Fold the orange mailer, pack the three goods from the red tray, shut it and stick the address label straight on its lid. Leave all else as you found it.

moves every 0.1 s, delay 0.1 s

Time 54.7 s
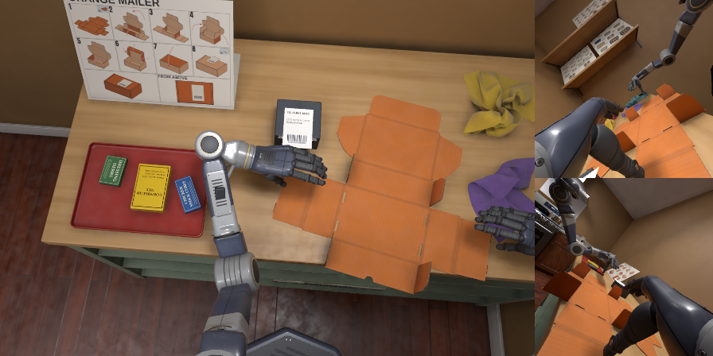C570 R630742300438574526432433529096t515488623i521606624m504606625r488607621l472604603e634726224 L519742335565575487426566515096t515512623i521394624m504394626r488394622l472396602e482748280

R506519496 L491518500e486503498
R502508498499499499500 L496509500
hold
L500499499
hold
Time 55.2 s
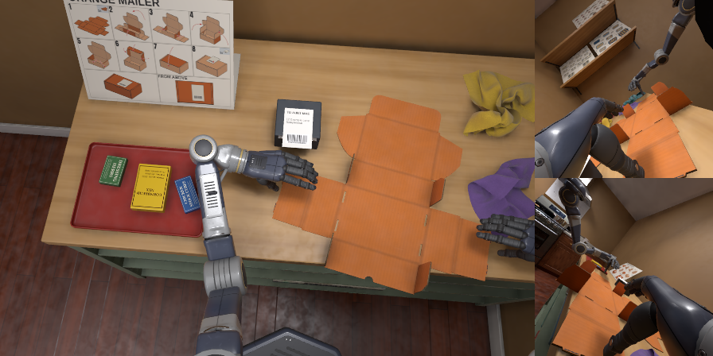C570 R633748299438574525431433528096t515488623i521606624m504606625r488607621l472604603e634723226 L516748335565575486427567515096t515512623i521394624m504394626r488394622l472396602e475750278

hold
hold
hold
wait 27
R497509498 L500509498e496502498
R497518498 L500518497e492505494
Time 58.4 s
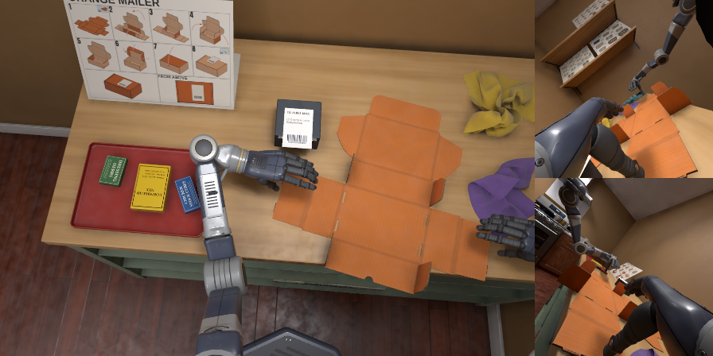C570 R633748299438574525431433528096t515488623i521606624m504606625r488607621l472604603e634723226 L516748335565575486427566515096t515512623i521394624m504394626r488394622l472396602e475750279

R497518499 L500518498e492504495
R498512499 L500513498e495502497
R498506498 L500507499e497501499
R498501498 L500502499
R495501500 L504500498
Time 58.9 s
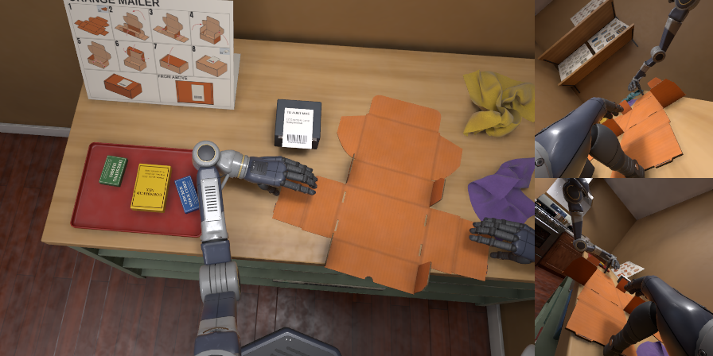C570 R632756299438575525431433528096t515488623i521606624m504606625r488607621l472604603e633723228 L516756334565575486427566515096t515511623i521394624m504394626r488394622l472396602e472752276

R490501502 L508500497
R488501502 L510500496e501502497
R489500501 L510499496
R491495501t501503501 L507495497
R493489501t502506502 L505490498
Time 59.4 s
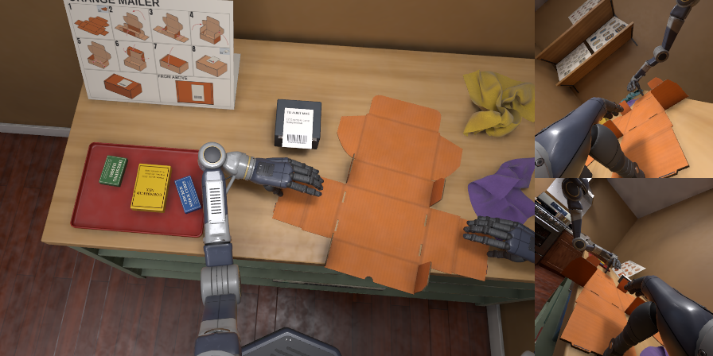C570 R629755300439575524430434528096t514483621i521606624m504606625r488607621l472604603e632727225 L520755333564575486426566516096t514517621i521394624m504394626r488394622l472396602e473753275

R494484500t502506502 L504484498t501494502
R493481500t502508503 L505481496
R489480501t502510504e502501495 L509480495t501491503
R485480502500500500500t502512504 L513480495t501489504
R481483504500500499500t502515505 L518482494500500501500t501487504
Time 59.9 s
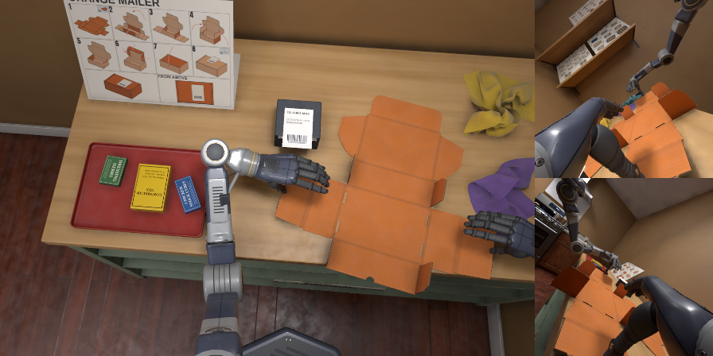C570 R625746301439576524430434528096t515485622i521606624m504606625r488607621l472604603e633729222 L523746332564575486426566516096t515516622i521394624m504394626r488394622l472396602e474752276

R480486505499500497500t500502501 L519486493501500504500t500498501
R478489506498500494500t499496499 L520490492502500506500t500503499
R476493506497500493500 L522493493502500508500
R476497506497500492500t500496499 L523497493502500509500t500503499
R476500507497500492500 L523500492502500508500
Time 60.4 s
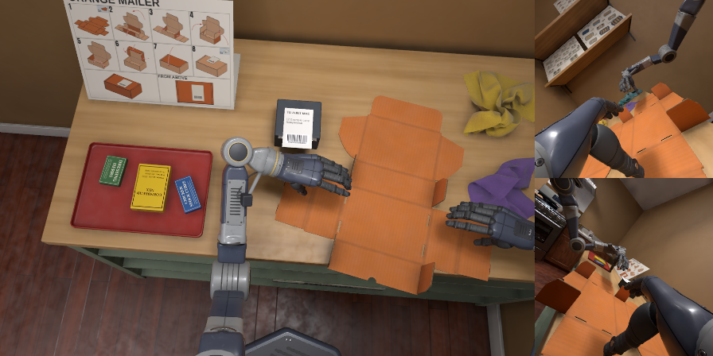C570 R613741304447582521424443531096t515489623i521606624m504606625r488607621l472604603e633732221 L535741329555583488419556517096t515511623i521394624m504394626r488394622l472396602e478751277

R476503506497500492500t500499500 L522503492502500508500
R477506506497500492500e498499503 L522506492502500508500
R478509506497500493500e498499504 L521509493502500508500
R481510505498500494500e497500505 L518511493501500507500
R488506502499500496500 L511506496501500503500
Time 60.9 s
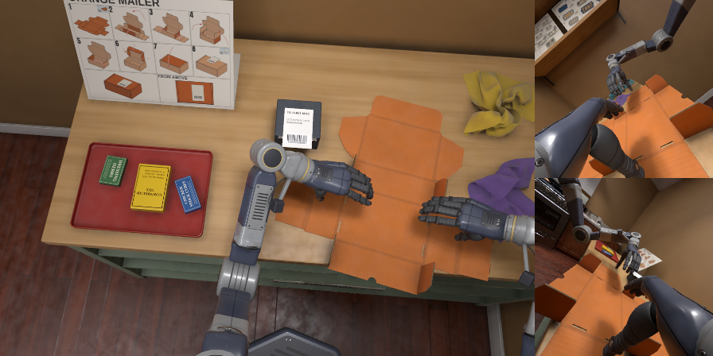C570 R602745308460590516416457534096t515487623i521606624m504606625r488607621l472604603e631732223 L547745325541591491411542519096t515512623i521394624m504394626r488394622l472396602e482751278

R496501500 L503502498
hold
hold
R502486498501500502500 L496486500500500498500
R506474497502500505500 L492474501499500495500
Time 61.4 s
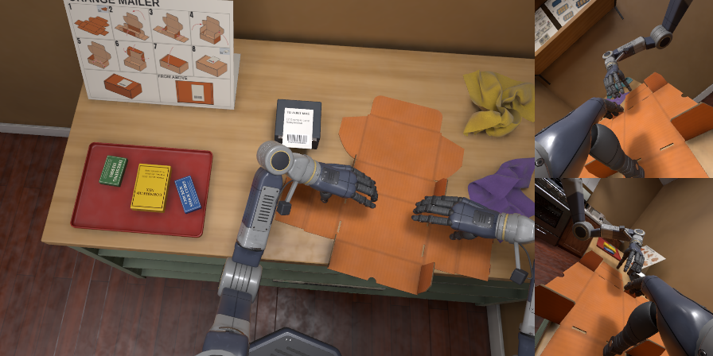C570 R600745309462591515415459534096t515488623i521606624m504606625r488607621l472604603e631732224 L549745324540591491411541519096t515512623i521394624m504394626r488394622l472396602e483751277

R515474494503500507500 L483474504498500492500
R525481490503500509500 L474481507498500491500
R536488487504500510500 L463488510498500490500
R542496485504500510500 L456495512498500489500
R541508486504500510500 L457508511498500490500e477501498
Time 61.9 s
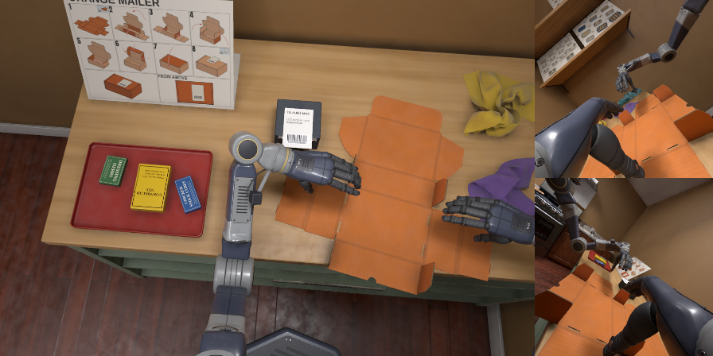C570 R614735304448583521423444531096t515488623i521606624m504606625r488607621l472604603e633730223 L535734329555583489419556517096t515512623i521394624m504394626r488394622l472396602e480749280

R534520488503500508500 L464521509498500491500e476504495
R523530492502500506500 L475530506498500493500e485506493
R511535496502500504500 L488534503499500496500
R496533500 L503533498499500498500
R484528503 L515529494
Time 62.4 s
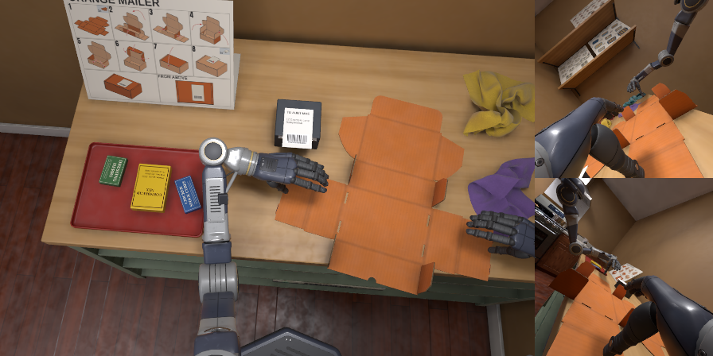C570 R626749301438574525431433528096t515488623i521606624m504606625r488607621l472604603e633729223 L522748332565574486427567515096t515512623i521394624m504394626r488394622l472396602e471752276

R476518506e493514497 L523518492
R473508507 L525508491
R478503505 L520503492
R483503503 L515502495
R486503503 L513502496
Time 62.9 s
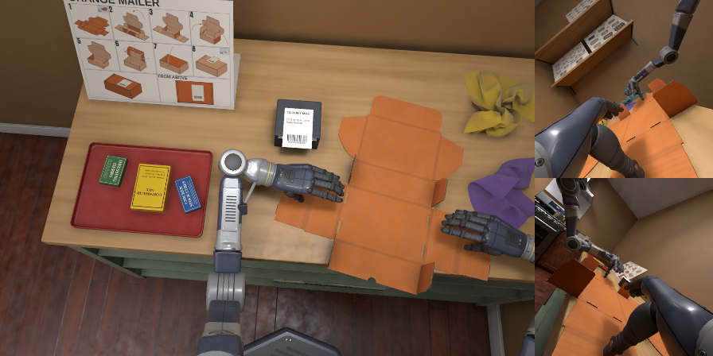C570 R615755304439575525430434528096t515487623i521606624m504606625r488607621l472604603e630736222 L533755329565575486427566515096t515513623i521394624m504394626r488394622l472396602e475756272

R488502503 L511501496
R491497502 L508496497
R495491501t501501501 L504490498500500499500
R496483500 L502484498
R495481499 L503481497
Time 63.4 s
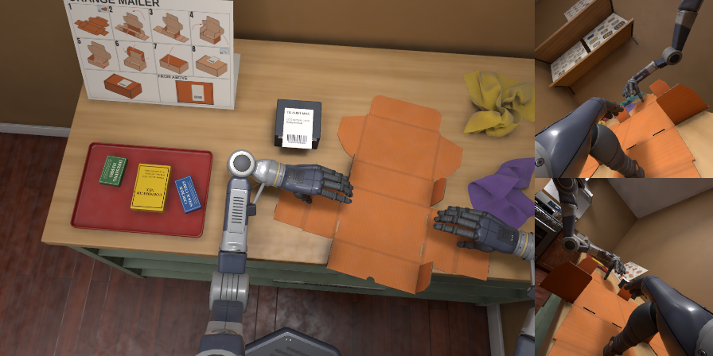C570 R611752305438575525431434528096t515488623i521606624m504606625r488607621l472604603e628738221 L537752328565575486427566515096t515513623i521394624m504394626r488394622l472396602e477756271

R494482500 L505481497
R492482502t500499500 L507482497
R490482503 L509483497
R490484502 L509485497
R493491500 L505491497
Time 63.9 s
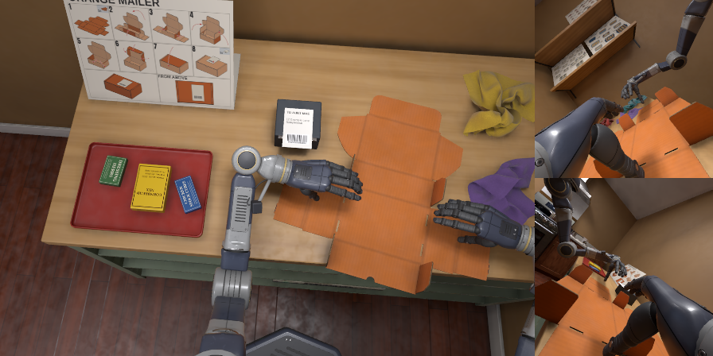C570 R607743307438575525431433528096t515487623i521606624m504606625r488607621l472604603e629737222 L541743327565575486427567515096t515513623i521394624m504394626r488394622l472396602e479755273

R497497499
hold
hold
hold
R511506495t500504501i500492501m500496500r500495500l500497502e505494499 L487505503t500490502i500504501m500504500r500504500l500503502
R523511492t500512502i500484502m500488500r500487500l500491505 L475510506t500482502i500512501m500512500r500512500l500509505
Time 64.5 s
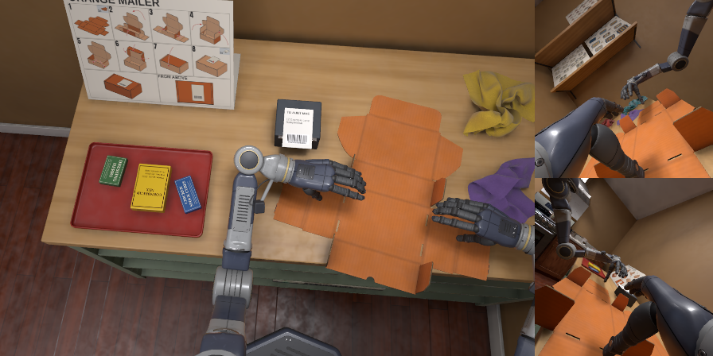C570 R606742306438574525431433528096t515487623i521605624m504606625r488607621l472604603e628738222 L542742326565575486427567516096t515512623i521395624m504394626r488394622l472396602e479754274

R528506490t499512501i500485501m500488500r500488500l500491505 L471506508i500514501
R527497490t499513500i500488500m500488500r500488500l500491504 L472498508t500489500i500511500m500511500r500511499l501509504
R523482492t500510500i500490500m500488500r500487500l500490503 L476482506t500490500i500511500m500511500r500511500l501509503
R516468494t500512500i500489500m500488500r500488500l500488501 L483467504t500495500i500510500m500511500r500512500l500510502
R503461495500500498500t500512500i500489500m500488500r500488500l500488500 L497461500500500502500t500495500i500504500m500505500r500505500
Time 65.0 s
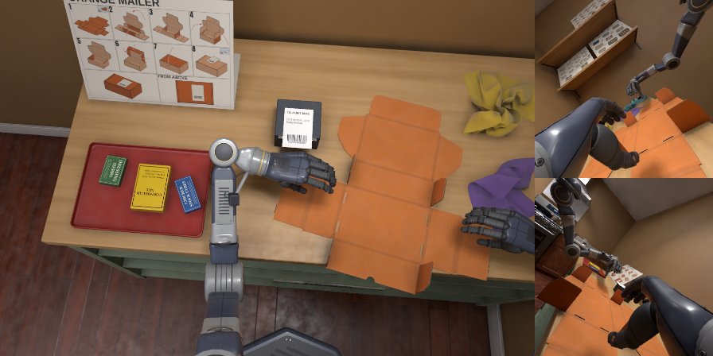C570 R621739302438574525431433528063t515506625i521583626m504586625r488586621l472587609e633732221 L528739331565574486427567515062t515490625i521415626m504413626r488412622l473411609e474752276

R492462496500500496500t500510500i500488500m500488500r500488500l500490500e507490497 L510463496500499504500i500503500m500505500r500505500l500504500
R484477491501501492500t500510500i500494500m500488500r500488500l500489500 L523478493501497508500t500494499i500503499m500502499
R478493485501502487500t500510500i500494500m500495500r500495500l500495500 L533494490502496513500t500499500i500502500m500503500
R475503481502502484500t500508500m500495500r500496500l500496500 L537503489503495516500t500494500i500504500m500503500e508496503
R475506480502502483500t501505499i500493499m500497499l500498500 L538506489503494517500t500502500i500499500m500501500
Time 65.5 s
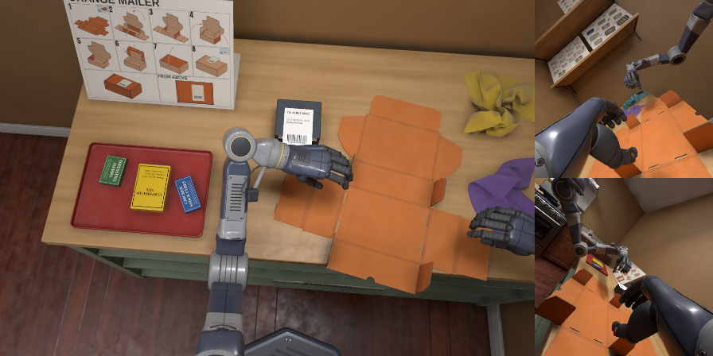C570 R615727297452583527421445529032t515523625i521569626m504571626r488570621l472572609e636730217 L538727328553584490417554513051t515485624i521420625m504419625r488419622l473417609e477746282

R474507480502502483500t500502500i500499500m500497500 L538507489502494516500i500499500
R474507480502502483500t500507498i500497499m500498499r500499500 L538508489502494516500
R475507480502502483500t501514497i500494498m501497499e502506484 L536512490502495516500
R475508480502502483500t500499500i500502500m501500500 L534517490502495515500
R475511481502502483500i500504501m500501501 L530528490501494514500
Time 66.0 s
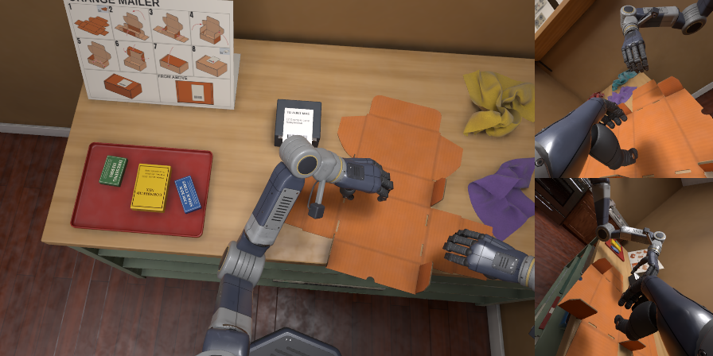C570 R602732287483593532409473531014t516535622i521562624m504566624r488568621l472570609e636737206 L558734323524597498403524505052t515487624i521420625m504420625r488419622l473417609e484743285

R476515483503502483500 L526538491501494513500
R479522485505501483500 L524543492501495512500
R482526487506500484500 L522542493500496511500
R489516492504500491500 L513526495500497507500
R496504497
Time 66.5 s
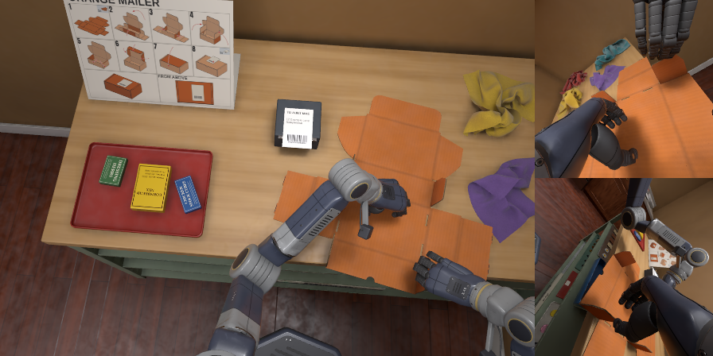C570 R592743279513591540405500532025t515527624i521567625m504567625r488568621l472570609e634743199 L571755319500600499400500495052t515487624i521420625m504420625r488419622l473417609e492744282

hold
hold
hold
hold
R506485498t500491500i500509500m500509500r500509500l500509500 L490479501500502495500
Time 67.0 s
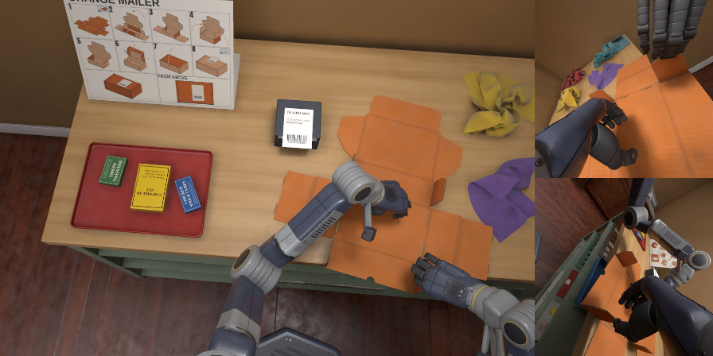C570 R592743279513591540405500532026t515527624i521567625m504567625r488568621l472570609e633744198 L571755319499600500400499495052t515487624i521420625m504420625r488419622l473417609e493744282

R514473499499500502500t500487500i500513500m500513500r500511500l500513500e513480506 L479460502500504491500
R520478505498501507500r500511500 L472458504501505489500
R525489512497501511500 L468465506500504489500
R528496517497501514500 L461478510499503488500
R528499519496501516500 L454491513499503487500
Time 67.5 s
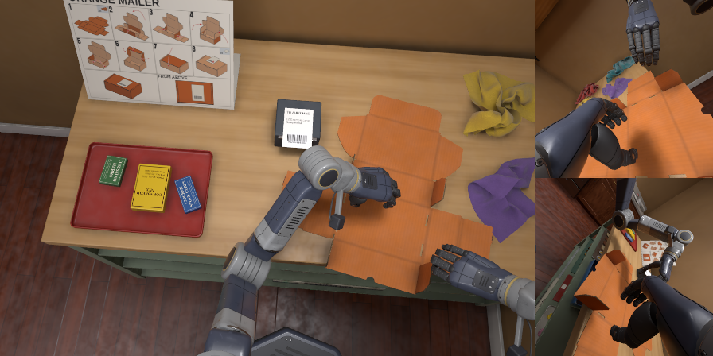C570 R602735282502593537406489533051t515514624i521580625m504580625r488581622l472583609e637738200 L559737321517598500402517501052t515487624i521420625m504420625r488419622l473417609e487743284

R528500519496501516500 L449497514499503486500
R528500518496501516500 L448498514499503486500
R528500518496501516500 L448499514499502486500
R529501519497501515500 L450501514499502487500e478504495
R529502519497502515500 L454509513499502489500
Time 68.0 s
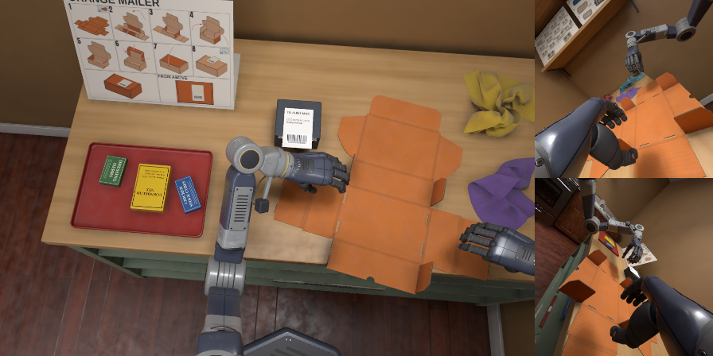C570 R617735293473592530415463537051t515514624i521580625m504580625r488581622l472583609e637735207 L532736330544590497410544505052t515487624i521420625m504420625r488419622l473417609e475749279

R529504517496502514500 L460518511499502492500
R527512511497501511500 L468530508500501496500
R525522505498501508500 L476539506500500499500
R523532499e500494508 L484539504
R520538495e500496505 L491532501
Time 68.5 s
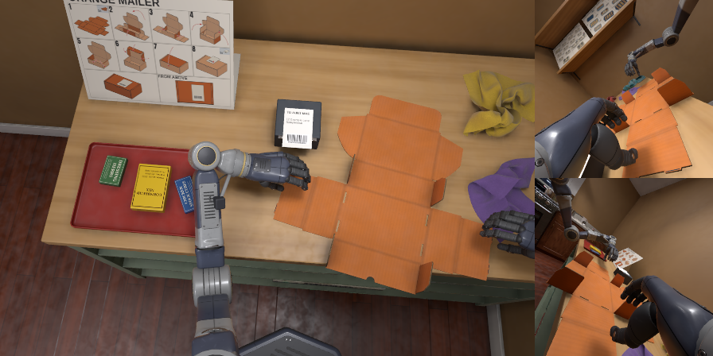C570 R632742300453585526426447541051t515514624i521580625m504580625r488581622l472583609e637729216 L514751335553585496416553507052t515487624i521420625m504420625r488419622l473417609e467752274

R514536495e498499505 L496518500
R507530496e498501506
R502517498
R499504499500500500500
hold
